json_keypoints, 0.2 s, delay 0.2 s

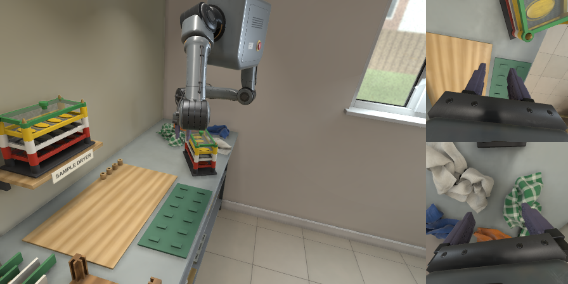R 339 -260 982, 0 0 -100, 57 82 0, 94. L 144 146 1047, -1 -2 -100, -97 -25 1, 44. Base. Camera -461 1052 1546, 39 -81 -43, -87 -48 11
{"right": {"points": [339.5, -260.1, 1102.5, 306.9, -306.6, 982.3, 372.0, -213.0, 982.6]}, "left": {"points": [144.8, 147.6, 1166.8, 113.0, 137.6, 1047.1, 175.3, 153.8, 1046.5]}, "base": [0.0, 0.0, 0.000]}

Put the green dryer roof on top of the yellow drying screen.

{"done": true}
